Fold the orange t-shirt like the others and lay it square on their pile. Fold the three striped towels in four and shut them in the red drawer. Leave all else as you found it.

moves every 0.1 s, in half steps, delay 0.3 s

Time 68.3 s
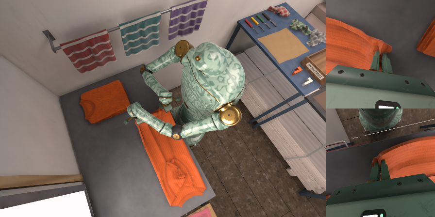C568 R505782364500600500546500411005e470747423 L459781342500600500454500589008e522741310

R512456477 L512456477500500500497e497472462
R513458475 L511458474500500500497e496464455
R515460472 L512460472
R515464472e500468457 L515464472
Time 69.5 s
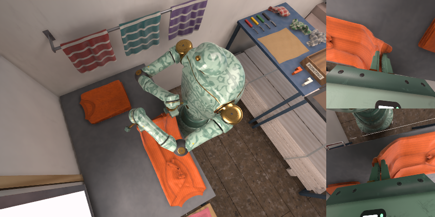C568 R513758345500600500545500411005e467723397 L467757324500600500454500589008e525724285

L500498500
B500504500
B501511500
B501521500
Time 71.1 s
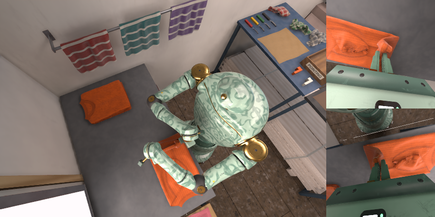C568 R536758295500600500545500411005e490723346 L490757273500600500455500589008e548724234

B502548500
B502541500
B502534500
B501526500
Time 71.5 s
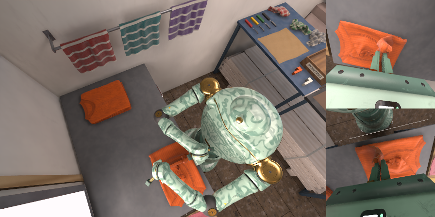C568 R546758273500600500545500411005e500723325 L500757252500600500454500589008e558724213

B501518500
B500509500
hold
hold
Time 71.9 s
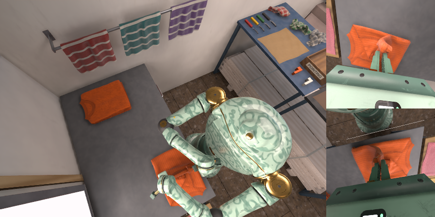C568 R551758262500600500545500411005e505723314 L505757241500600500455500589008e563724202

hold
hold
hold
hold
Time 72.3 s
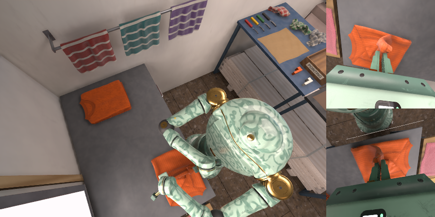C568 R551758262500600500545500411005e505723314 L505757241500600500455500589008e563724202

hold
hold
hold
R506512489502500501500 L507512490502500501500
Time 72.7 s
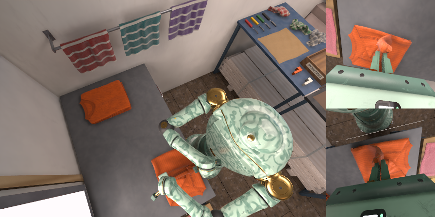C568 R551758262500600500545500411005e505723313 L505757241500600500455500589008e563724202

R511526479504500502500 L512526481504500502500
R515532472505500503500 L513532475505500503500
R515530472 L514532473505500503500
R515532476503500504500 L512532477505498503497
R512532477503500504500 L511532479504498502497
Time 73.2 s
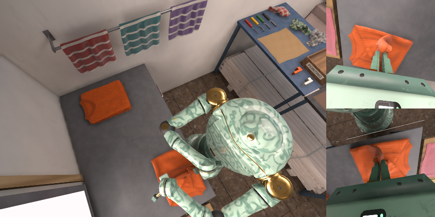C568 R553762259499600502545502411005e508726310 L507761238499600502455498589008e566729199

R511532479505500503500 L511532479504500502497
R511534479e527530483 L510534480505500503497
R511534479504500502500e529532483 L512536481505500503497
R512534481504500505500 L512536481505500503497
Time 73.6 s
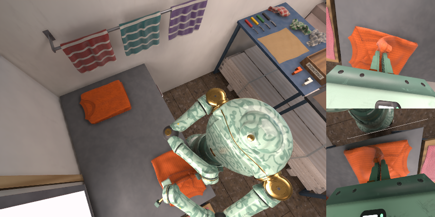C568 R555769254497600506545506411005e513730305 L509768233498600505454494589008e572736196

R509536482504498505500e524514483 L509536482504500505497
R509536482504500502500e519508485 L509538482504500505497
R509536482504500502500 L508536484504500502497
R509536482504500502500 L509536487505500503497e524532506
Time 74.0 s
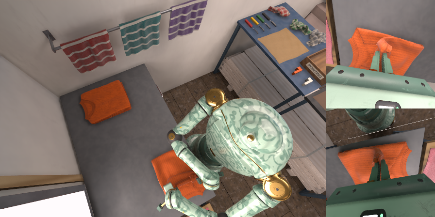C568 R557777249495599510545511412005e519735301 L511776228495599510455489588008e578743195

R508538484505500503500 L510538485505500503497e528532508
R508538484504500505500 L508538484505500503497
R507538486503500504500 L507538486505500503497
R507538486504500502500 L507540486505500503497
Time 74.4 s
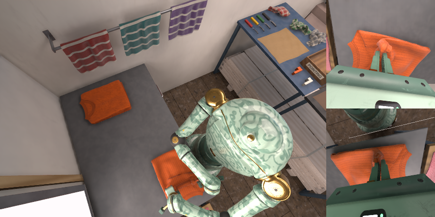C568 R559785245494599513545515412005e525739298 L513784225493599513455485588008e584750196

R506540488505500503500 L506540488503498504497
R506538488 L506540489503498504497
R504522493501500503500 L505524494504500502497
R501506498 L503508499502500501497
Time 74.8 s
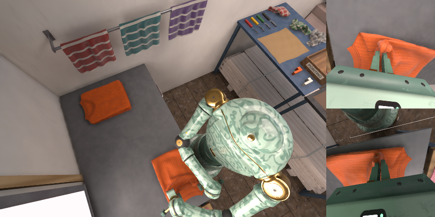C568 R560794242492598517545519413005e532743295 L514793222492598517455481587008e589755197

L499500502500500500497
L499498502500500500497
L500498500500500500497
L502500501500500500497
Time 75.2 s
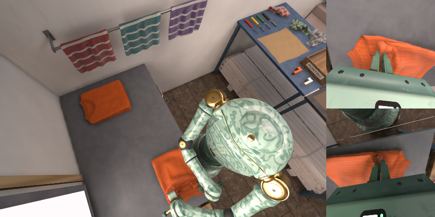C568 R561798241490598518545521413005e534745295 L515798220490598519455479587008e591756197

hold
hold
L500498500
hold
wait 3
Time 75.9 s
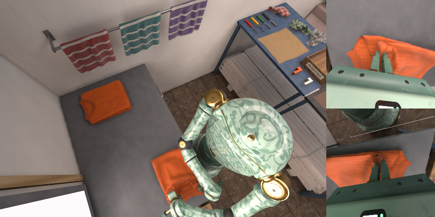C568 R561798241490598518545521413005e534745295 L515797220491598518455479587008e591756197

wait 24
R502500496498500499500 L503498495498500499500
R504500493496500498500 L506498489496502498500
R506500492496500498500 L507498486496502498500
R505500494496500498515 L507498486496500498512
R503500495 L505498491
R501500498 L502498496498500499500
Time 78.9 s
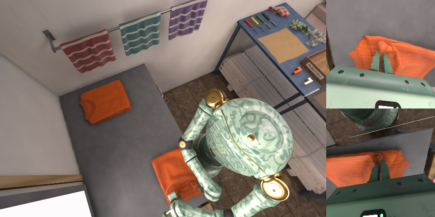C568 R562798240491598517545519413005e534745295 L516797218492598517456481588008e591755196

hold
hold
hold
hold
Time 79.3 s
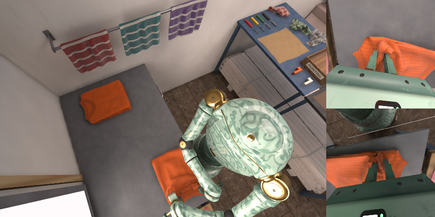C568 R562798239492598516545518413020e535745295 L516797217492599515455483588020e591755196

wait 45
R506504492492500494500 L505504491493500496500
R509508482485502490500 L510508480486500493500
R512508477480502490500 L511508474481500493500
R514504473480500490500 L512506472481500493500
R516502470482500491500e513522509 L516504470482500491500
R517502468484500492500 L518502466482500491500
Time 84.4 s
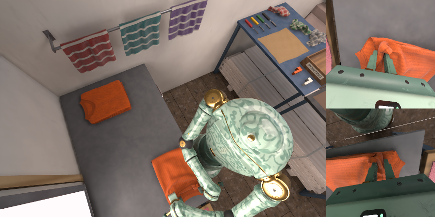C568 R563799236496600509545509411020e535749297 L517798214496600509455490589020e590754195

R518500465484500492500 L517500464484500492500
R516500465481500493500 L518500466484500492500
R514500473483500493500 L514500473484500492500
R510498480486500493500 L509498482484500492500
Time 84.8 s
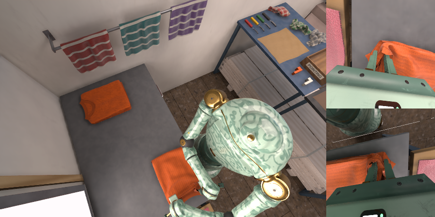C568 R566800230503600496545495411020e538752298 L521799207502600495455505589020e590752193

R506494488488500494500 L506492489489500494500e493498505
R505488494491500495500 L504488493493500496500
R504480497495500497500 L505484496495500497500
R504474497495500497500 L502476496495500497500
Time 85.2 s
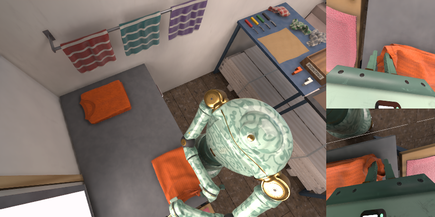C568 R569800224509598485545483412020e539754300 L523799202508598484455518588020e589751193

R502470496495500497500 L502470496495500497500
R501464498496500498500 L501464498495500497500
R503458499496500498500 L501462498495500497500e488466480
R503458499495500497500 L501462498e485458477
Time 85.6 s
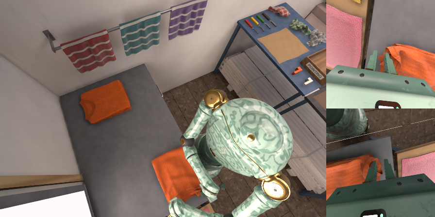C568 R569795223511597480544477413020e538753300 L524795201510598480456522587020e588748192

R501474498 L503476499
R500490500 L502490501498500499500
hold
hold
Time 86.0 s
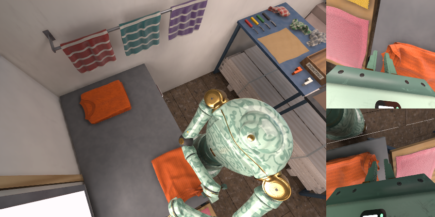C568 R570787223512596477544474414020e535751300 L524787200511597477456525586020e585742188

R483492527505500503506 L489492535506498501506
R464486556511500506513 L477484569512498504513
R454484571512500506500e453492534 L472482585512500506500
R456488572512500506506 L472484585512500506507
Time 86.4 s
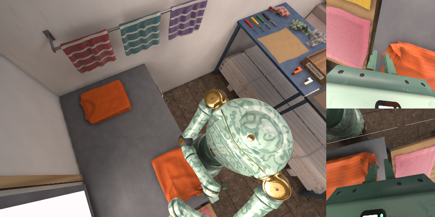C568 R569787223512597477544474414020e534751300 L524787201511597477456526586022e584741188

R459492571514500507500 L471490582512500506500
R458494573514500507506 L468494578512500506505
R459498575512500506500 L467498577512500506500e469512547
R460502576511500506505 L466500579511500506505e471514552
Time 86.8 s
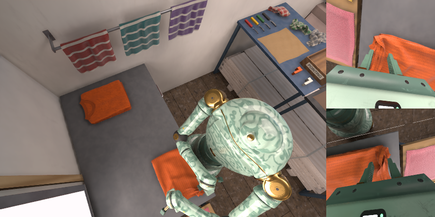C568 R560784238508599485545483412039e523748308 L518783219508599486455516588040e577740195

R460504576511500506500 L464502578509500505500e469512556
R459508578512500504505 L465506576509500505505e470508557
R458510577512500504500 L465510576509500505500e474508559
R462512573509500505500 L466510570508500506500e478506559
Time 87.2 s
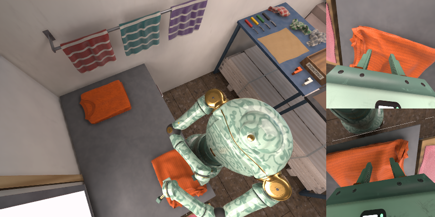C568 R552783253503600493545492411050e514745319 L510783236504600494454507589050e570742206

R478508547 L479506545e487504538
R493502519
R499500502 L500500500
R501500498502500501500 L501500498
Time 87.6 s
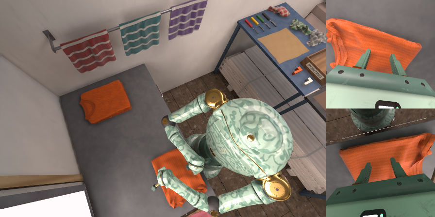C568 R544785269500600499545499411055e509744331 L503785251501600500454500589055e565743217

hold
B500499500
B500492500
B500480500
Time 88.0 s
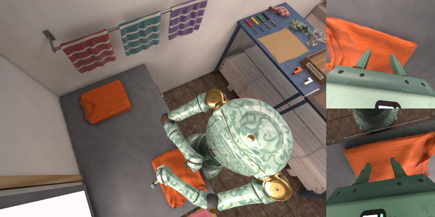C568 R543786269500600500546500411055e508744331 L503786252500600500454500589055e565743217

B500467500
B500457499
B500453499
B500455500
